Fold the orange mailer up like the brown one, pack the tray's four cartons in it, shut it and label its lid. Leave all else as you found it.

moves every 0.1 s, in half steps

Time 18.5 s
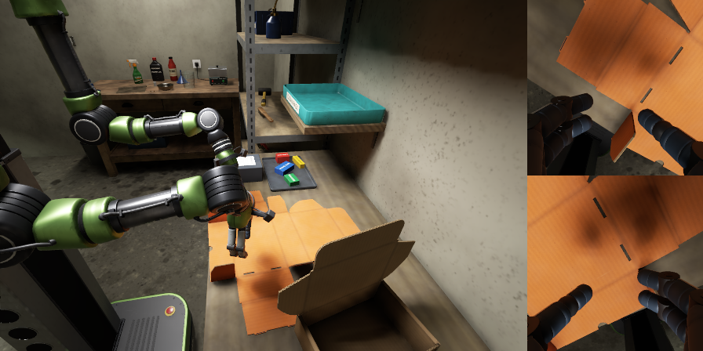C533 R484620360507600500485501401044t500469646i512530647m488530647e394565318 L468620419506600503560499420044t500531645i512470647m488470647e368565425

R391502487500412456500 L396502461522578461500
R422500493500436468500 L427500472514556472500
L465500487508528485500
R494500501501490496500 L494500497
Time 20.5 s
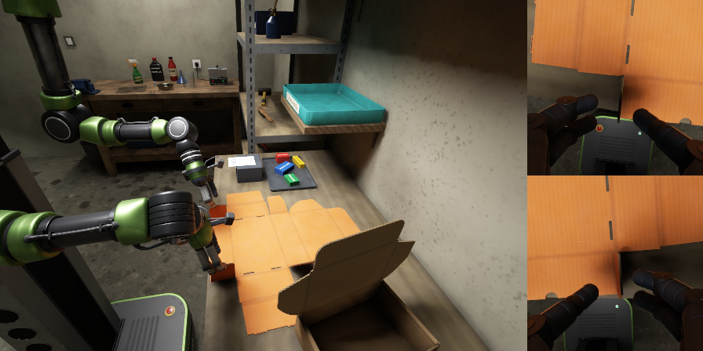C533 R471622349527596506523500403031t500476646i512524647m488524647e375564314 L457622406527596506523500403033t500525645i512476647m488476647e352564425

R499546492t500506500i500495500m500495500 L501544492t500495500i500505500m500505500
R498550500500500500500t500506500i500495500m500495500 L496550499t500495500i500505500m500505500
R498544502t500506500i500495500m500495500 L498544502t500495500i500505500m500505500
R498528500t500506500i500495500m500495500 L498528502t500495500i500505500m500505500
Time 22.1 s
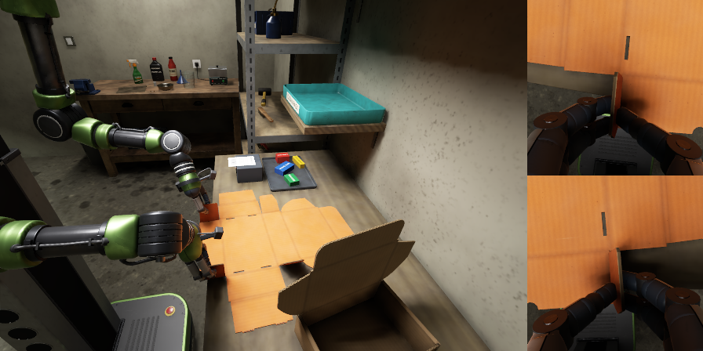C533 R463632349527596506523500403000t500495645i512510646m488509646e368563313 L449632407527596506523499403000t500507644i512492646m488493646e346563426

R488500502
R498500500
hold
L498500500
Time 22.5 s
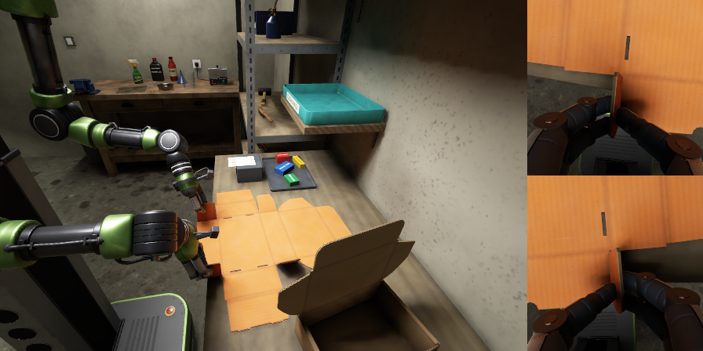C533 R462632349527596507523500403000t500495645i512510646m488509646e367563312 L448632407527596506523500403000t500507644i512493646m488493646e344563426

hold
hold
hold
R500500502
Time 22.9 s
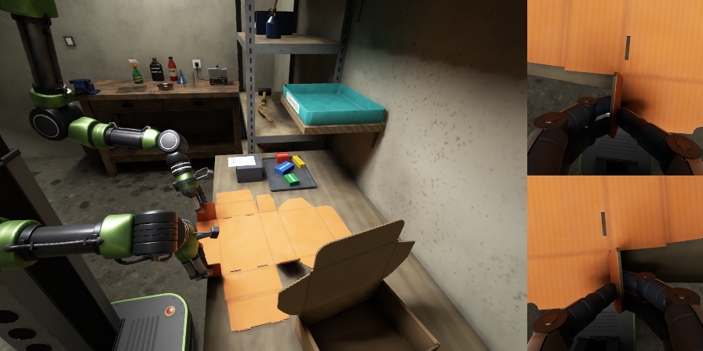C533 R462632349527596507523500403000t500495645i512510646m488509646e367563312 L448632407527596506523500403000t500507644i512493646m488493646e344563426

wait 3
Lt500488494i500511495m500510496
Lt500496498i500504498m500503498
Lt500501500i500499500m500499500
Lt500502500i500498500m500498500
Lt500503500i500497500m500497500
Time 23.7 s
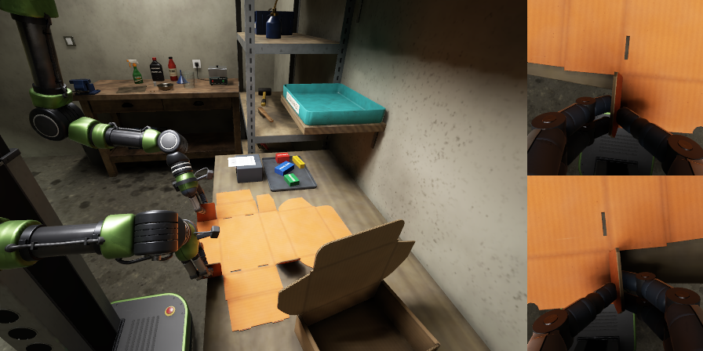C533 R462632350527596507523500403000t500495645i512510646m488509646e368563312 L448632407527596506523500403001t500509645i512491647m488491646e344563426

Lt500504500i500496500m500496500
Lt500506500i500494500m500494500
Lt500505501
hold
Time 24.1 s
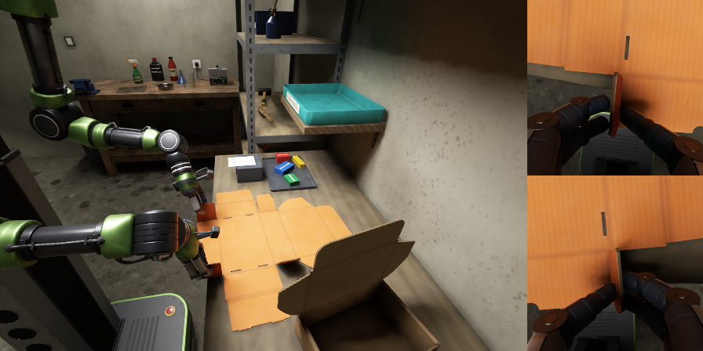C533 R462632350527596507523500403000t500495645i512510646m488509646e368563312 L448632407527596506523500403012t500515645i512486647m488486646e344563426

hold
L498498500t500501500
L498490498m500499500
L498476498
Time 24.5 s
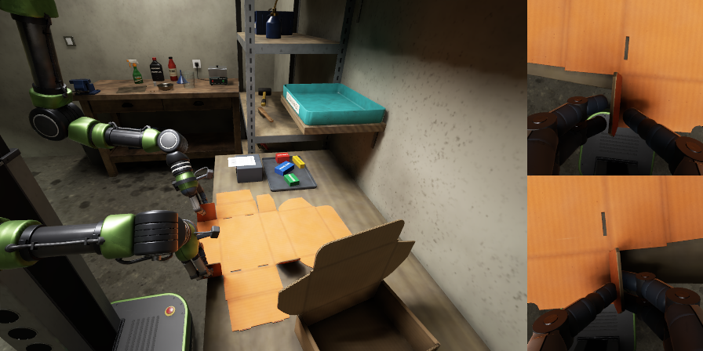C533 R462632350527596507523500403000t500495645i512510646m488509646e368563312 L448631407527596506523500403015t500516645i512484647m488485646e344563426

L498448498
L505426497
L528440488496500499500
L562470476490502501500
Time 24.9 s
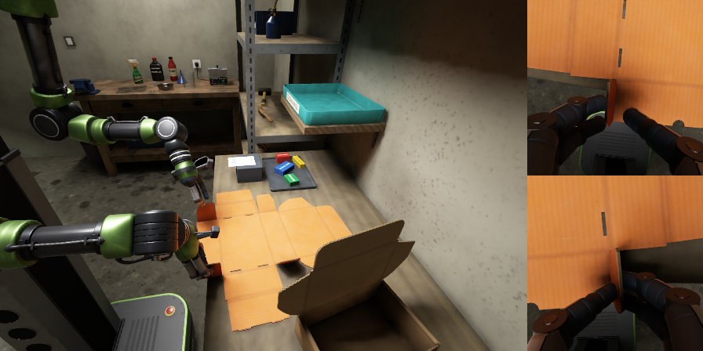C533 R462632350527596507523500403000t500495645i512510646m488509646e368563312 L451621406527596505523498403015t500517645i512484647m488484646e344563426

L609498457480506501500
L646510440474508500500
L653514430474506500500
L633522428478506501500
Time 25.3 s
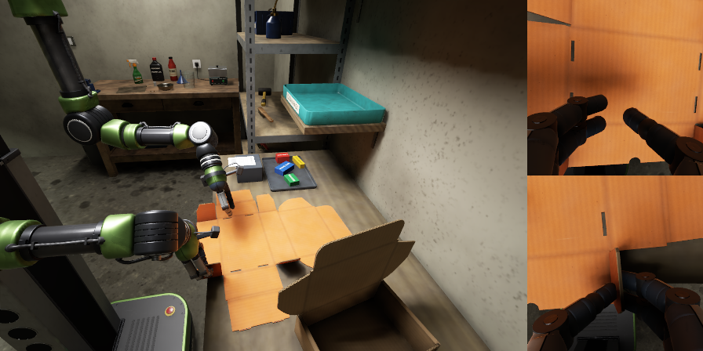C533 R462632350527596506523500403000t500495645i512510646m488509646e368563312 L475623395526596490519484403015t500517645i512484647m488484646e368565425

L588542432486504500500
Rt500517491i500485493 L545566438
L513582451
L503586466
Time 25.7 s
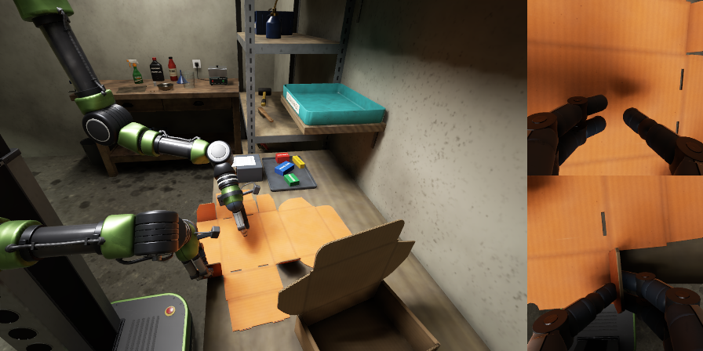C533 R462632350527596507523500403000t500495645i512510646m488509646e367563312 L484635384526596485518480404015t500517645i512484647m488484646e383564422

L498572484
R500498500500500502500 L499554494
R504496501497500508500 L498534500
R512492502496500518500 L494528499m500495504
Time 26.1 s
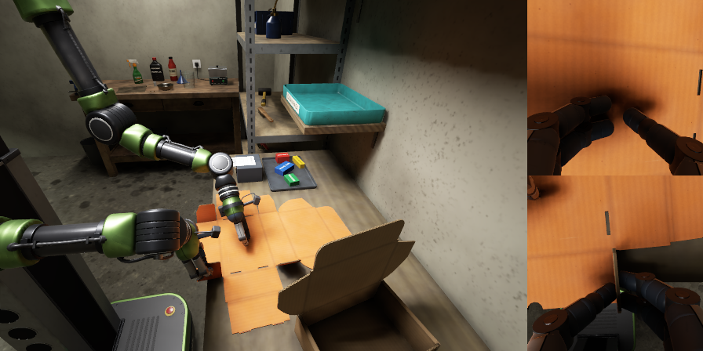C533 R462632350525597505523500403000t500495645i512509646m488509646e369563312 L485641383527595485518480404009t500517645i512489644m488493641e387563421

R523488505493500537500 L494524499m500490507
R535484509489500553500 Li500494503m500487508
R545484512485500565500 Li500493503m500484509
R551486513482500570500 Li500492504m500482510
